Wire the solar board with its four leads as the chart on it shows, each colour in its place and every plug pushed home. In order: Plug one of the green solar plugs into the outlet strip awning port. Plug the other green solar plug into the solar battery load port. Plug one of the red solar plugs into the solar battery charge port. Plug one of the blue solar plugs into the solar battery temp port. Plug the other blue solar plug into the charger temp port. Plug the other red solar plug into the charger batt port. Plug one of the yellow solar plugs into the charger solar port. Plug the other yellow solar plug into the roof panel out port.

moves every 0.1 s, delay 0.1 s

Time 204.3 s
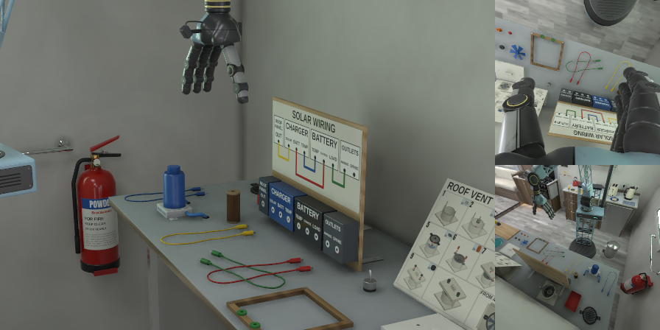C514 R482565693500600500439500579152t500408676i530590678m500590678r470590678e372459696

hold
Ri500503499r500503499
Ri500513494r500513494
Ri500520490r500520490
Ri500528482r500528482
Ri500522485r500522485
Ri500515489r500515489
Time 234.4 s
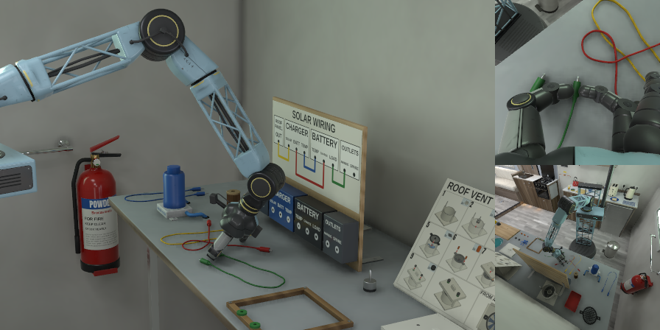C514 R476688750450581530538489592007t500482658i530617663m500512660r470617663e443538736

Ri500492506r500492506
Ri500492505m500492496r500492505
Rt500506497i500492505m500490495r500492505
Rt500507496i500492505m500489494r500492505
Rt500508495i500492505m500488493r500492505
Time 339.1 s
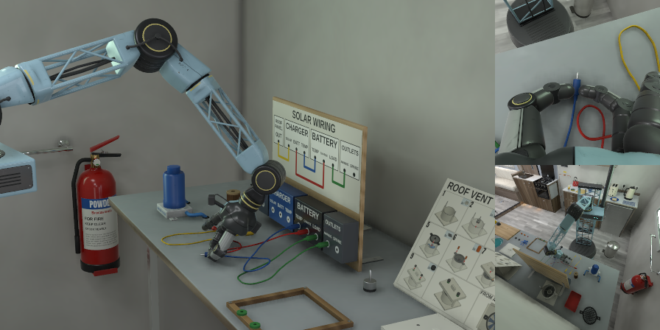C514 R472688748442581510500489599006t500483658i530620661m500512661r470618663e436546755

R500491500501502500500
R501482501502504502500
R504476502505510505500
R506477504509516508500
R508480504513521509500
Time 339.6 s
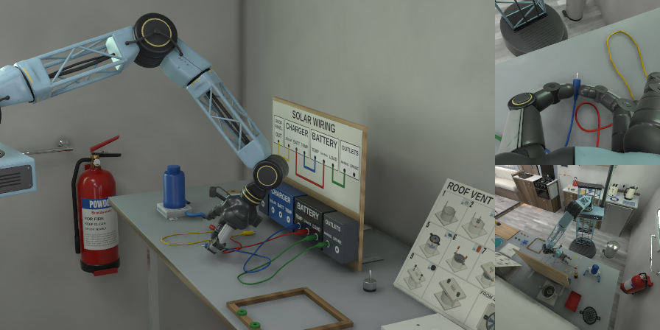C514 R474680749440577522514483597006t500483659i530621660m500512661r470617663e438542749

R508482505516524509500
R508485507517526508500
R509487507518527507500
R509490507517529504500
R508491506516530501500
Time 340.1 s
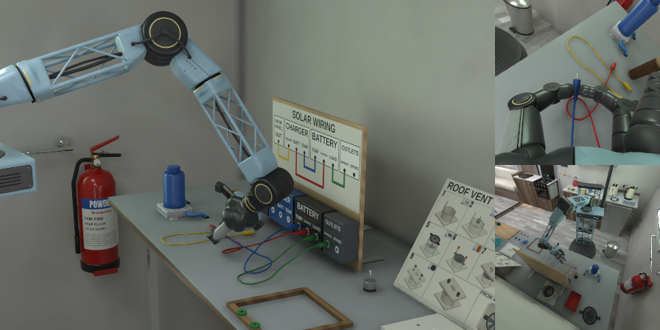C514 R478673754452557566557463574006t500483659i530622660m500512661r470617663e446539728

R507492507513531498500
R508494507510532496500
R508495508507532495500
R508496508505532495500
R507497507502532495500e494479487
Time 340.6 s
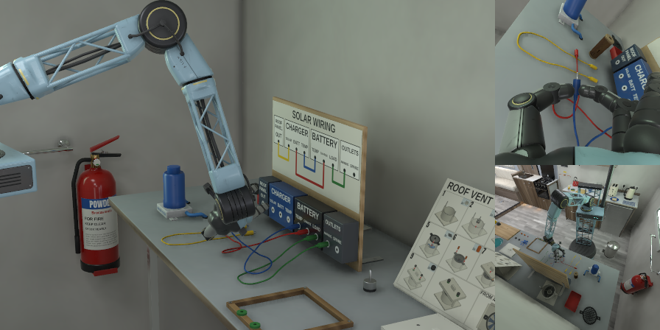C514 R484669759499546589582450527006t500483659i530622660m500512661r470617663e446530717

R507498507500531496500e494481486
R506498507499529497500
R506499507498527497500
R505500508498526497500
R505500508497526498500
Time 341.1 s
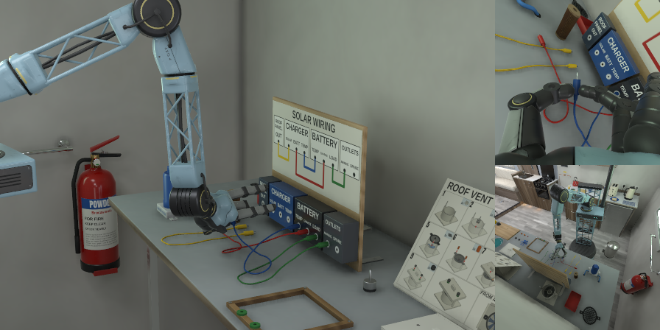C514 R488668763543545578582445486006t500483659i530622660m500512661r470617664e443522716

R506500507497526499500
R506499508497525499500
R506500508496525499500
R507500507496525499500e482496540
R508500508496525500500e480497542
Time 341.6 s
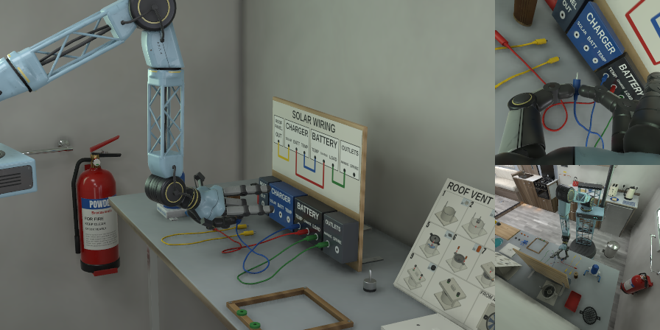C514 R492669765572548550569443456006t500483659i530622660m500512661r470617664e437519731

R509500509496524500500
R509500509496524501500
R510501509496524501500
R511500510496524502500
R512501510496522503500
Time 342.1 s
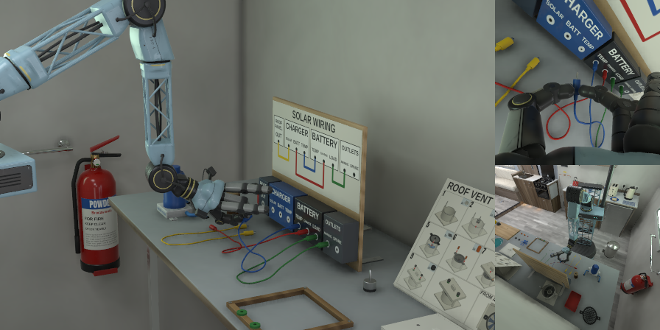C514 R498669769584551515548441435006t500483659i530622660m500512661r470617664e427518748

R516501511495520504500
R521503512495519506500
R523504514496516507500
R525506514496512509500
R524506512497509509500
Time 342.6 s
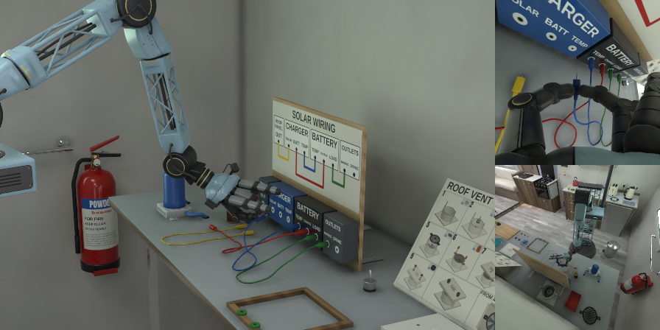C514 R508671774579560487534440428006t500483659i530622660m500512661r470617664e420521759

R519506510498506507500
R512506506498503504500
R507504504499502502500
R505502502499501502500
R502501501
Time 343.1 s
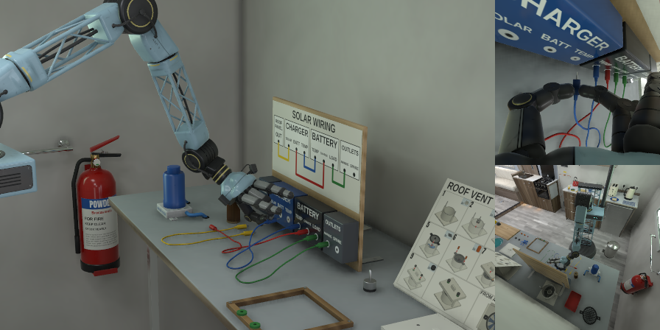C514 R515674777573565480533440427006t500483659i530622660m500512661r470617664e421525761

R501500500500500500500
hold
hold
R502500501499501502500
R504500502498502505500
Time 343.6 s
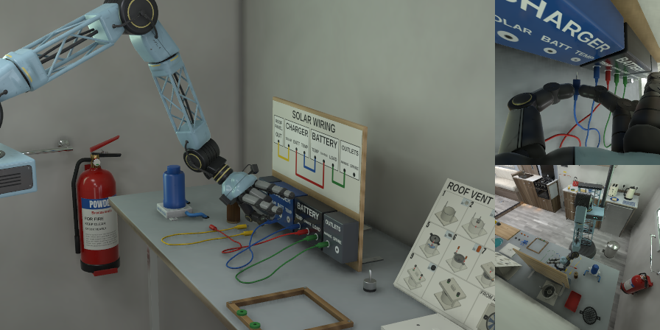C514 R515674777572566479534440427006t500483659i530622660m500512661r470617664e422525761

R507500504497503506500
R508501504497503506500
R508501504
R508500504
R507499504500500501500
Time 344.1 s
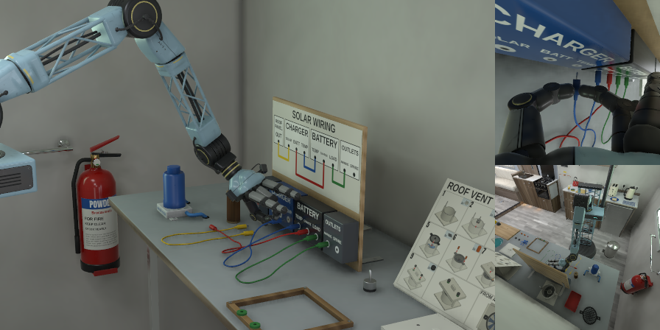C514 R519674779566570474535440428006t500483659i530622660m500512661r470617663e424527759

R506499503
R507500502
R507500502
R506500503
R507499503
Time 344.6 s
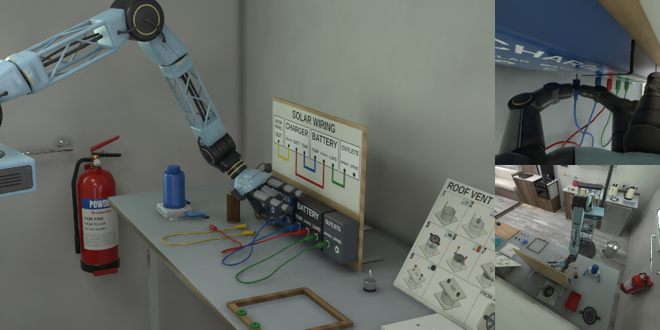C514 R522674781566571474536440429006t500483659i530622660m500512661r470617663e426529758

hold
hold
hold
hold
Rt500505497i500502498m500492496r500502499
R500500500t500500501i500499500m500499500r500501500
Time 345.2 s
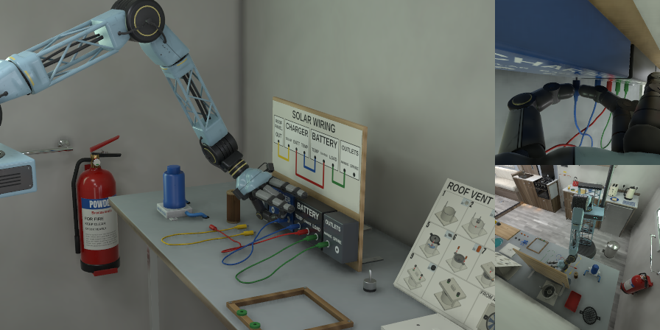C514 R523674781566571474536440428006t500483659i530622660m500512661r470617664e426530758

Rt500499500i500500501m500501500
hold
Rt500498500i500501500m500502500
Rt500498500m500502500
Rt500495500m500506500
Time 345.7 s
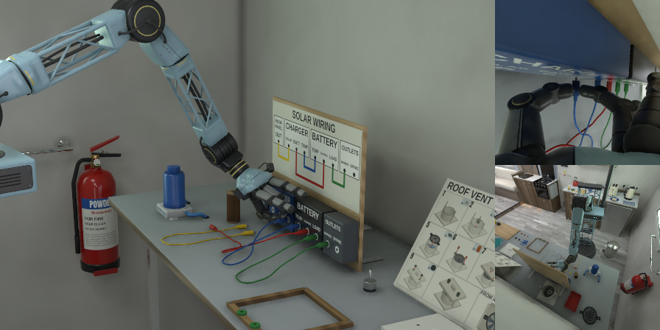C514 R523674781566571474536440428008t500481659i530622659m500513661r470617664e426530758

Rt500493499i500501499m500509499r500504496
Rt500496499r500506495
Ri500502498r500505496
R499500500500500499500i500503497m500501500r500508493
R498500498501499498500i500504496
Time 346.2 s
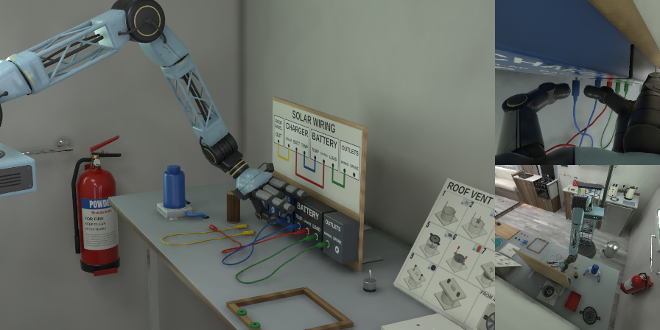C514 R523674781566571474536440428022t500476658i530621660m500522660r470620661e426530758

R496501497501497496500
R494502494502494492500
R491504493502492489500i500503497e484501520
R490505493503491487500e484505522
R490505494503491487500e492509515
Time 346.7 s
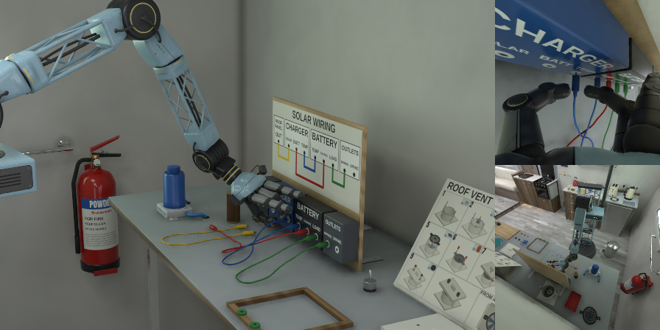C514 R520675779576563482535438430022t500476658i530621660m500521660r470623659e420530765

R493505494503492488500e501510505
R496504495503493489500i500503497e506511500
R498502498502495493500e505508499
R498501500501498497500
Ri500503497
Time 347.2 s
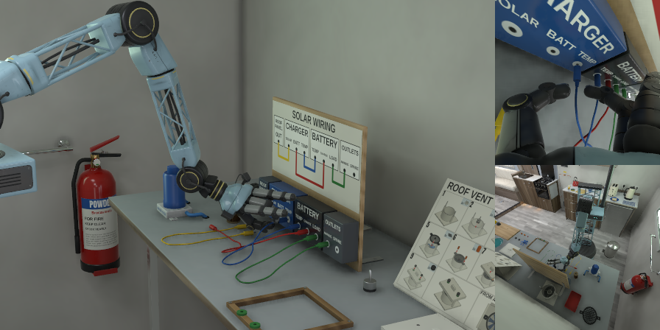C514 R518677777587550495533436431022t500476658i530620661m500521660r470623659e421533767

hold
Rt500502500i500505495m500499500
R501500500t500505500m500495500
hold
R501500500t500504500m500495500
Rt500504500m500495500
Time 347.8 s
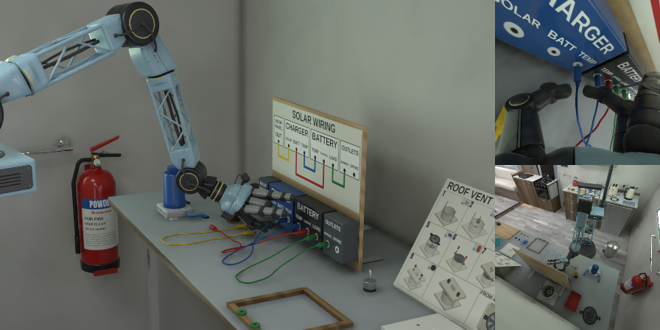C514 R518677777587549495532436431014t500480658i530619662m500517660r470623659e421534767

Rm500495500
R501499500t500504500m500495500
R503499501t500504500m500495500
R505499502t500504500m500495500
R506500502t500504500m500495500
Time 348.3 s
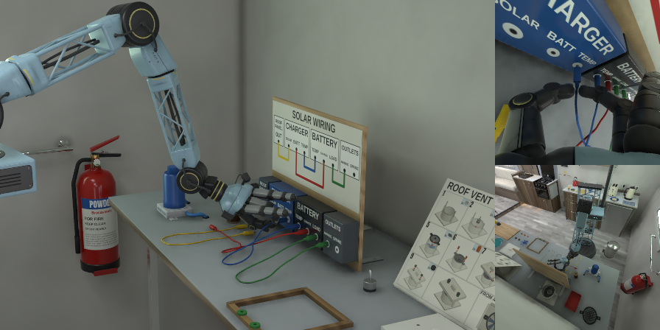C514 R519677778587549495532436431003t500484658i530619662m500511660r470623659e421534767

R506499503t500501499m500498499r500502498
R508499504t500505497i500503497m500491495r500499500
R510499504t500509494i500499500m500484490r500496504
R511499504t500511494i500496503m500481489r500493506
R511499504i500495504r500493506
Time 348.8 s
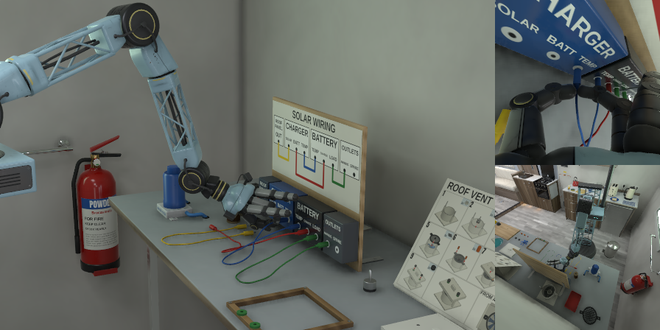C514 R520677778587549495532436431000t500486657i530615665m500509659r470619662e422535767

Ri500496503m500482490r500492506
Rr500493505
Ri500498501r500495504
hold
hold
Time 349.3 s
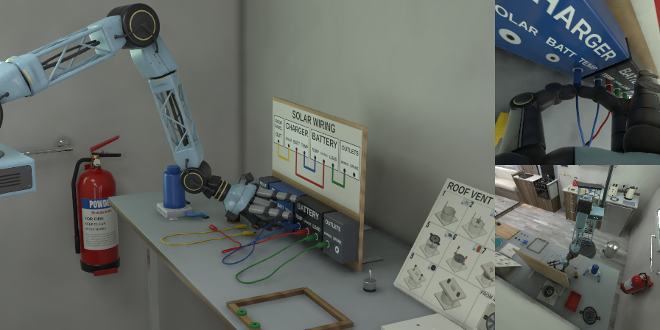C514 R521677779587550495533436431000t500486656i530609670m500509659r470610669e422535766

R506498502t500506497i500503498m500488493r500503497
R503498501t500497500i500511492m500501498r500510493
R502498501t500490503i500512491m500512501r500518486
R501499501t500489503i500510492m500514502
R500499500t500488504i500508493m500513503r500510491
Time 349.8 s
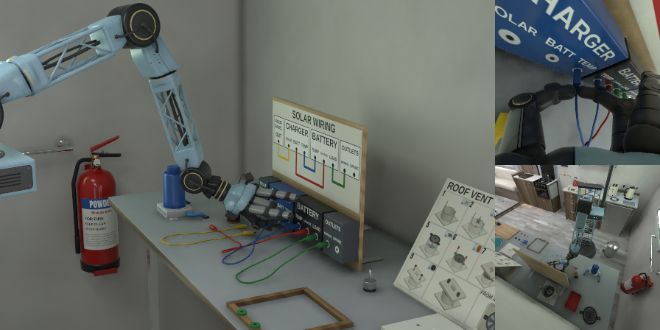C514 R521677778587549495532436431008t500483656i530618663m500514658r470617664e422534767

Rt500492502m500506501r500505496
Rt500497500
Rt500500499
R500500500t500501499m500499500r500504496
Rt500501500
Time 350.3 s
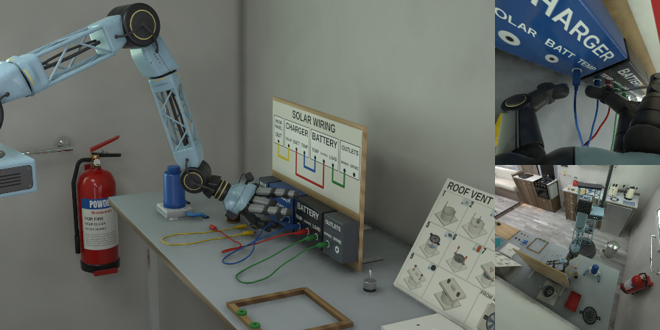C514 R521677779587549495532436431025t500474658i530624657m500523660r470622659e422534767

R499499500t500499500m500501500
R495494503t500495500m500505500r500504496
R488488506t500492500m500509500r500503497
R478482508501500501500t500489501m500511500
R470478510502502502500t500488506m500512506
R466472519506506507500t500488511m500511510
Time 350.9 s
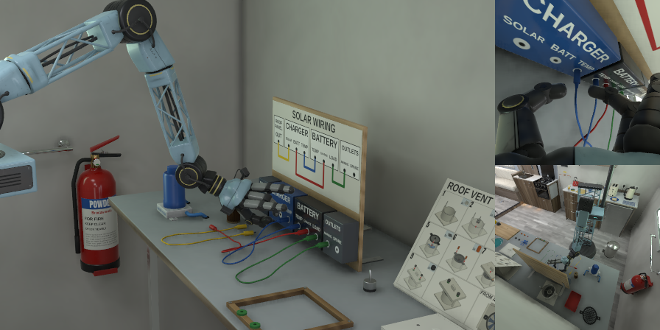C514 R514671781586550495533437430042t500467658i530624657m500532660r470621660e417526767

R465470530510510513500m500508510r500503497
R467471537512511517500e481456484
R469476538513511518500m500501502e493464476
R471481538513510519500t500497501r500503497e498471474
R470485540514510520500t500500499e501478476
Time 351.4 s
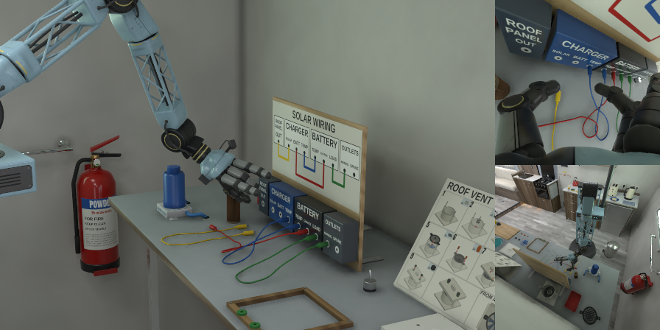C514 R497658796571570493532459415063t500456670i530624657m500542671r470620661e409507759

R468490542515509521500t500502498r500503497
R469495542515508520500t500502499r500503497
R473501537515506519500r500506494
R480505531512504515500
R488507522509503511500
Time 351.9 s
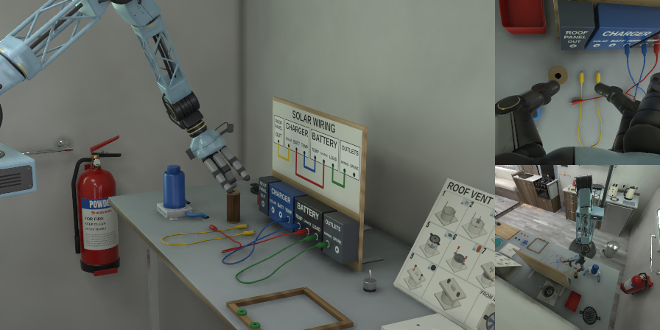C514 R480656816544589504527491404062t500456669i530624657m500542671r470618663e415504749

R495508515506501507500
R501508508504500505500
R503506504
R504504501
R501502501500500500500
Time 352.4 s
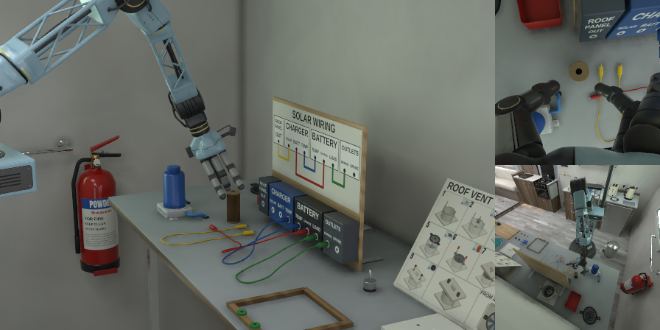C514 R479659822536593510526500403062t500456669i530624657m500542671r470619662e421508746

hold
hold
R504506500
R508512501
R512518501
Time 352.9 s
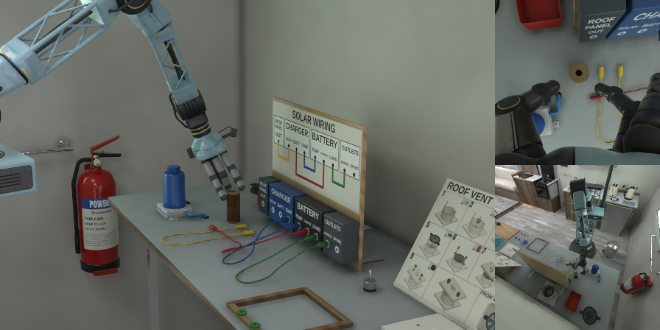C514 R480661822536593510526500403062t500456669i530624657m500542671r470619662e422511747

R513520501
R511519501
R508515501
R505510501
R503506501
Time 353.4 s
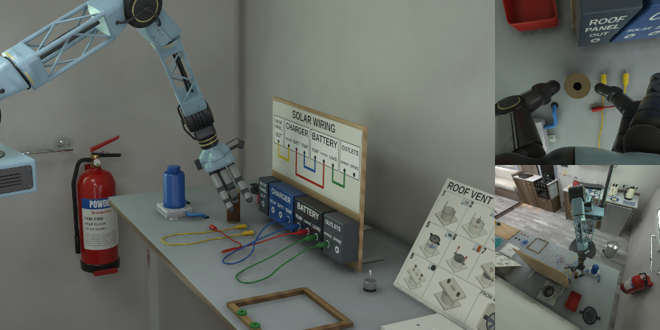C514 R485670823536593509526500403062t500456669i530624657m500542671r470619662e426518749

R501504500
hold
R500500500
hold
Rt500502497m500498497
Rt500505492m500495492
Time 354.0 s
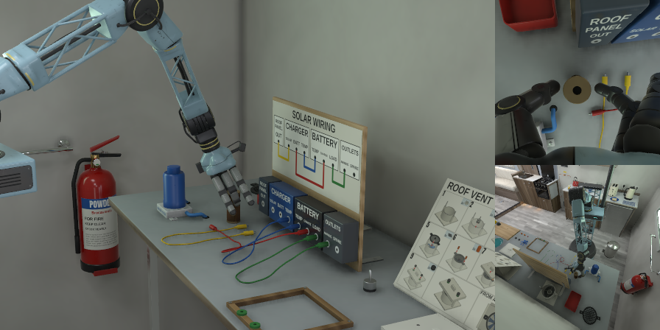C514 R486672823536593510526500403061t500457669i530624657m500541671r470619662e426519749

hold
Rt500503494m500496492
Rm500496496
Rt500501498m500495497
Rt500501498m500495499
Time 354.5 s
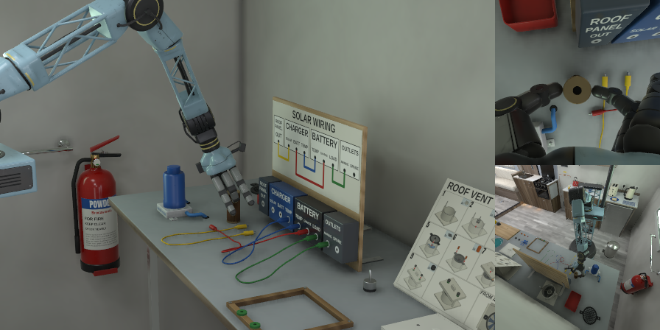C514 R486672823536593510526500403048t500462660i530624657m500534661r470619662e426519749

Rt500502498
Rt500503499m500495500
Rt500504500m500495500
Rm500495500
Rt500499501m500499499
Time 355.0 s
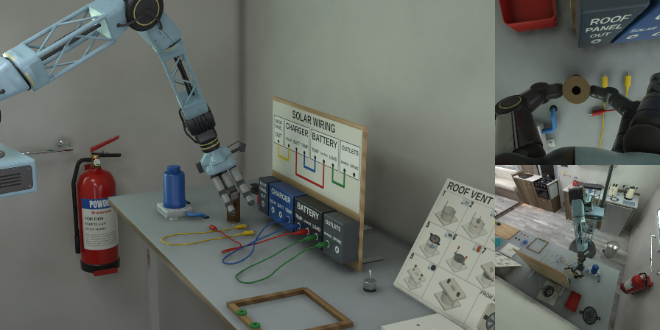C514 R486672823536593510526500403040t500465658i530624657m500529661r470619662e426519749

Rt500500501i500498502m500496498r500504496
Rt500502500i500493506m500493497r500500499
Rt500504499m500492497r500496503
Rt500504498i500492506r500494504
Rt500505498i500492506r500495503
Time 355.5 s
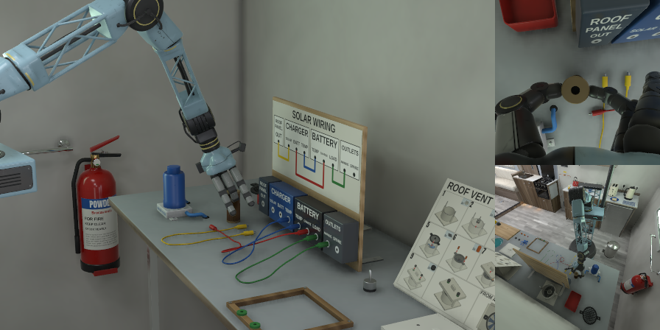C514 R486672823536593510526500403039t500465658i530618663m500527660r470612668e426519749

Ri500492506r500498502
Rt500506498i500492505m500491498r500501499
R500499500i500492505r500502498
R499495502t500506498i500492505
R498492505i500492505m500491497r500496503
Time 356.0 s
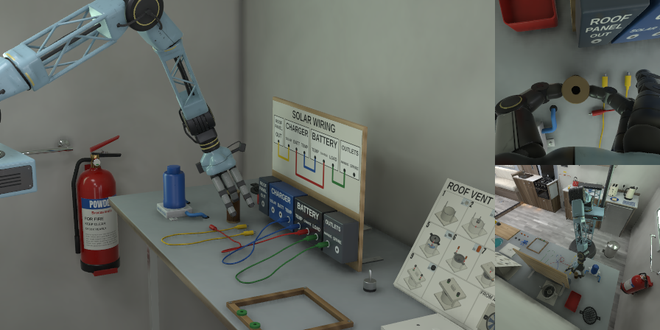C514 R486671824536593510526500403038t500465658i530606671m500527661r470608670e426519749

R496491510i500492504r500493504
R495493516
R493496523r500499500
R491498527i500496501r500499500e494507515
R490500529r500497501e493509518
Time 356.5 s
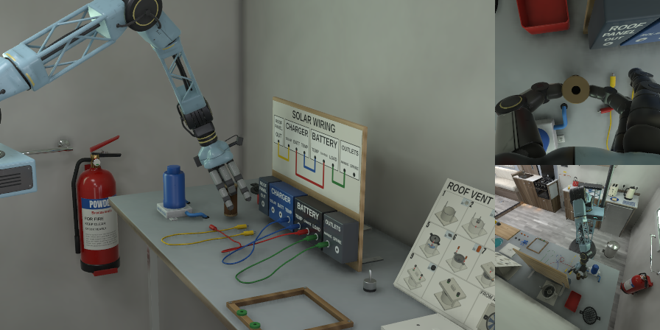C514 R483668833536593510526500403038t500465658i530597675m500527661r470602673e425520753

R491499530
R491500528r500496502
R493501525r500496502
R494503520
R496505514
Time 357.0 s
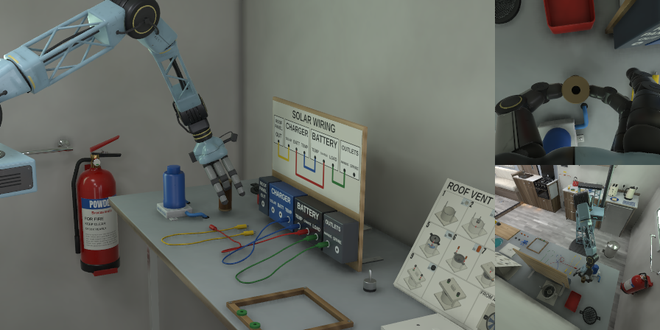C514 R479669846536593509526500403038t500465658i530594676m500527661r470596676e422526760

R497506507
R499504504
R499503501
R500502500
R500501500
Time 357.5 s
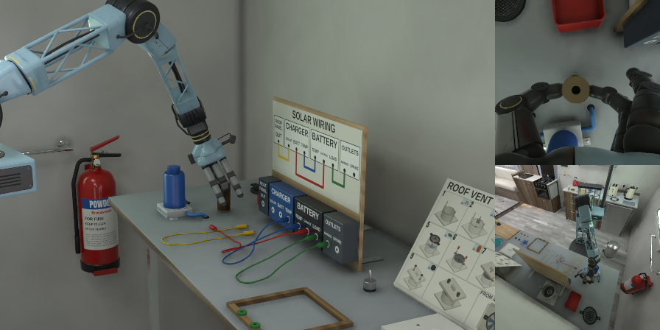C514 R478671848536593509526500403038t500465658i530594676m500527661r470596676e422528762

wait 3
R500501500t500503499m500495498
Rt500501500m500499500
Rt500499500m500501500
Rt500499500
Rt500498500m500501500
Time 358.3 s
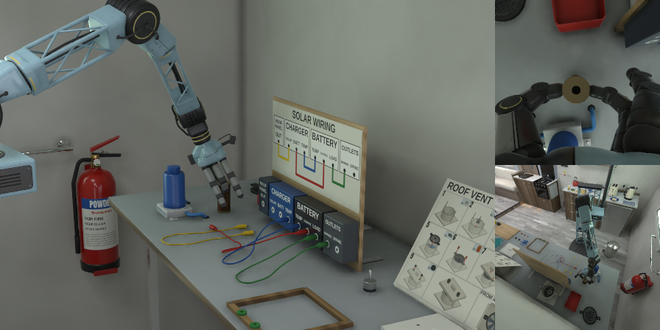C514 R478672848536593510526500403041t500464658i530594676m500528661r470596676e422528762

Ri500502499m500501500r500502499
Rt500495503i500504498m500506499r500504498
Rt500491509i500516492m500510504r500516491
Rt500489513i500520489m500512509r500517490
Rt500494511m500509510r500519487
Rt500499505i500514490r500515489
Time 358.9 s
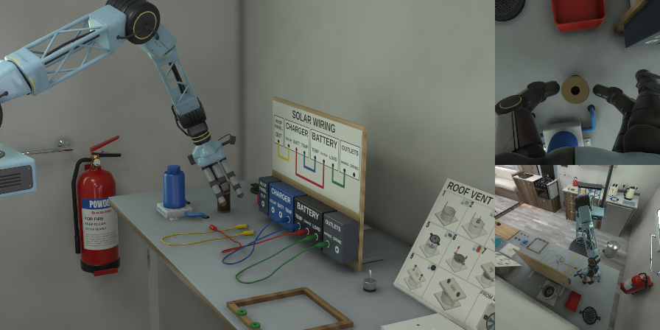C514 R478672848536593510526500403064t500453669i530613666m500541669r470612667e422528762

Rt500502500i500511492r500511491
Ri500509493r500507494
R499499499t500505494m500498497r500504497
R497491498500500499500t500511488i500502498m500494492
R494480496501500497500t500513488m500491489
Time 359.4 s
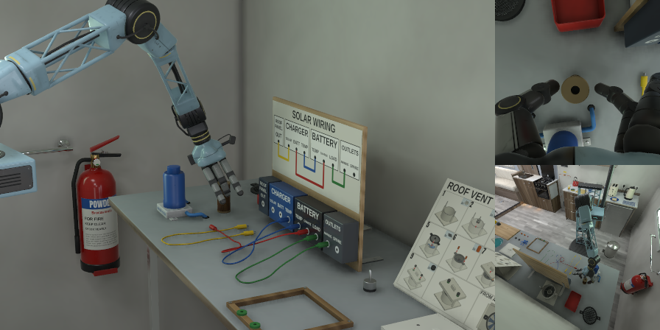C514 R477671848537593510526500403058t500458667i530625657m500539668r470625656e422527762

R491470491502500492500m500490492
R489468484503500486500m500490496
R490473483503500484500t500502498m500490499e444460523
R492480484502500484500t500502500m500494500e446472526
R495486485502501485500t500503501m500495500e455483523
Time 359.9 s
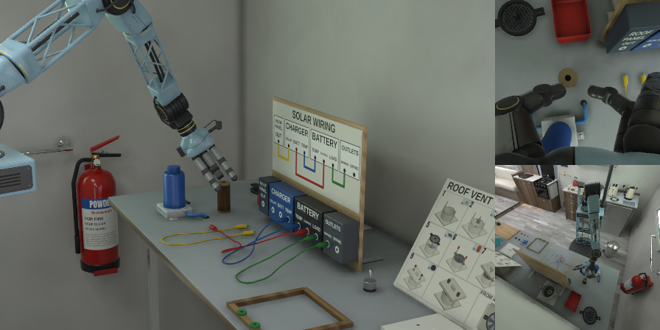C514 R473657841555582515526499404033t500469657i530622660m500525660r470625657e401509769

R496487485502500485500t500504501e464488518
R496489483502499486500t500504501e474492511
R496491482502497486500t500502500i500503497m500499499e485494505
R497494481502496487500t500503499i500501499m500496498r500498502e495497500
R496494482503495487500t500502500i500503497m500499500r500499500e501498498
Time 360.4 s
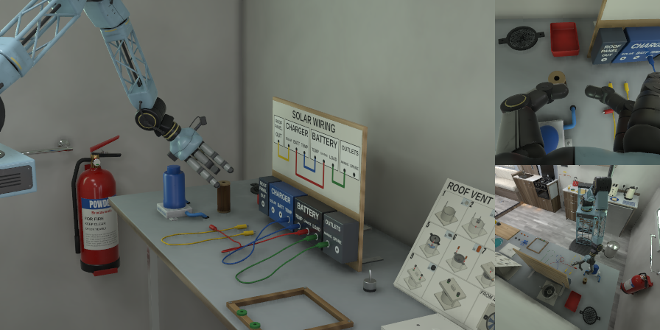C514 R472651833572566521530497405026t500473657i530621660m500522659r470625657e390504772

R496497479503493488500t500501500m500499500e512499491
R496500475502489490500t500501501i500505496m500502501r500502498e523499483
R497503471502486491500e527501480
R497505471502483493500t500501500e528502479
R496509472501481496500
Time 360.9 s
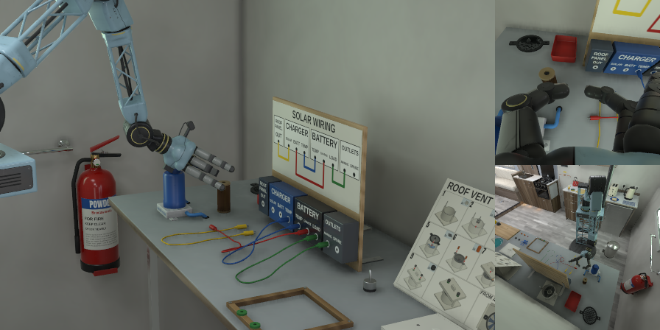C514 R470651821576552538548495412025t500474658i530624657m500522660r470622659e399504765

R497511472500480498500
R499512472499479500500
R500512473498478501500
R500513475497477501500
R502512477497477501500
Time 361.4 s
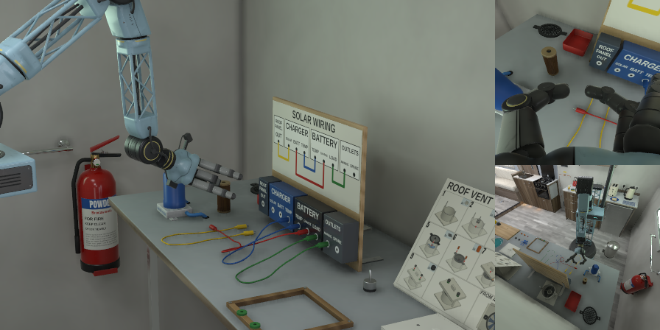C514 R468656808558553562576492436025t500475658i530625657m500523660r470623659e415505750

R503512480497477502500
R505511483496476502500e526505464
R506510485495476502500
R506509487494477501500
R507509489494478501500
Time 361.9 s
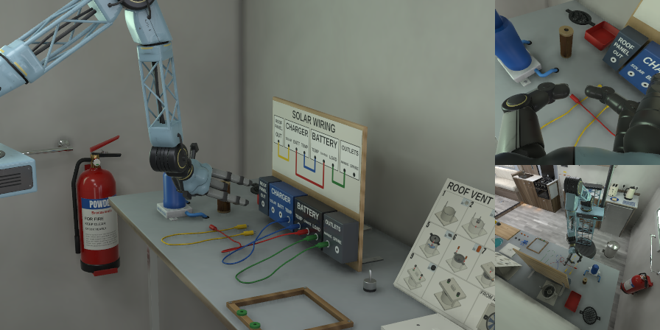C514 R469662800529560575595491471025t500475658i530625656m500523660r470623659e427508734

R508508491493478501500e513506481
R510508492493478500500e507507497
R510508494493477499500e500510516
R509509496492475499500e496513528
R509510497491474498500e496516529
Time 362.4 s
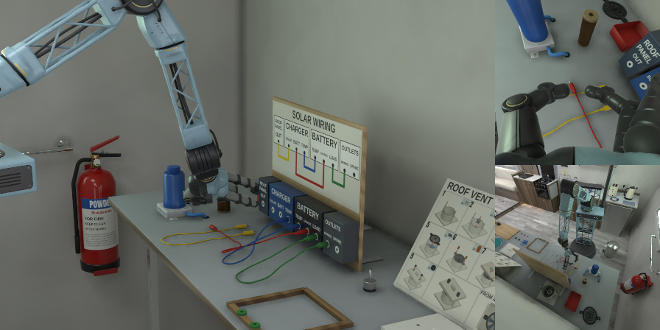C514 R472666797499569573599489512025t500475658i530625656m500523660r470623659e430512735

R509511496490473498500
R509513496491474497500
R508514498492475496500
R506515500493479496500
R504515502495483496500
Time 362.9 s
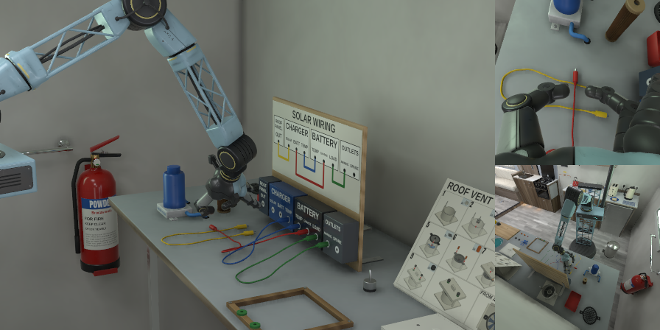C514 R476673795474579556583489555025t500475658i530625656m500523660r470623659e430522746

R502515503497490497500
R501513503498495499500
R500510503499498500500
R500507503
hold
